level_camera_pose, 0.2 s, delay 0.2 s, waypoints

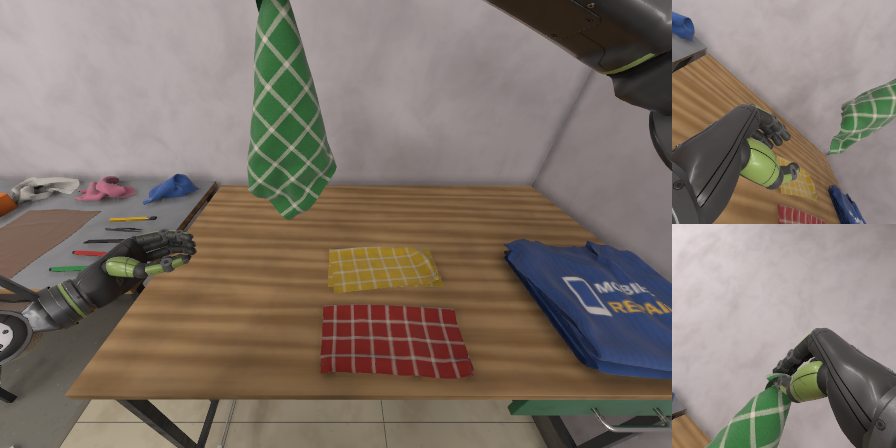R -91 -56 429, -41 57 71, -28 -82 50, 0, tips 13 38 124, 21 50 126, 5 50 125, -12 47 122, -27 49 109. L -262 298 326, 97 2 26, 26 1 -97, 34, tips 15 -22 124, 21 -71 126, 4 -71 125, -13 -72 122, -28 -74 109. Base. Head 0 36. Camera 1296, 0 60 80, 100 0 0
R477486357459557571472418550000t500500500i500500500m500500500r500500500l500500500 L435575331597502526526501403034t500500500i500500500m500500500r500500500l500500500 B500500500 E500500

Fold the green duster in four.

Rt508541477i497475488m500489494r500501500l500501500 L437575333596503526526501403034i500499500m500499500r500500499 E500501
